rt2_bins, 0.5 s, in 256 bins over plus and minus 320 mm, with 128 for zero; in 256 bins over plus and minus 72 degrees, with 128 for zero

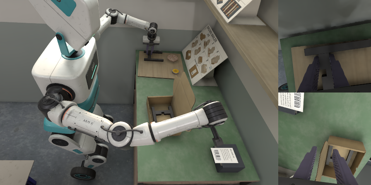R 637 -214 225, 9 36 -93, -98 -14 -15, 40. L 441 597 26, -1 21 -98, 100 5 0, 25. Base. Camera 372 -629 897, 1 66 -75, 100 6 6

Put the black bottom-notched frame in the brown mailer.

0 128 128 128 128 128 128 176 128 127 151 128 128 128 255 128 128 128
